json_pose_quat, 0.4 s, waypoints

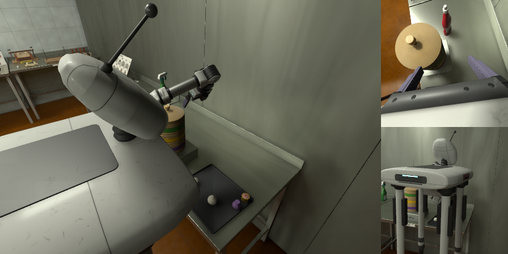R 628 390 407, -3 57 -82, 100 8 2, 110. Base. Camera 91 -380 872, 46 69 -56, 83 -56 -1
{"arm": {"position": [0.628, 0.390, 0.407], "rotation": [0.214, -0.644, -0.703, -0.212], "gripper": 0.110}, "base": [0.000, 0.000, 0.000]}

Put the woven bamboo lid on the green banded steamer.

{"done": true}
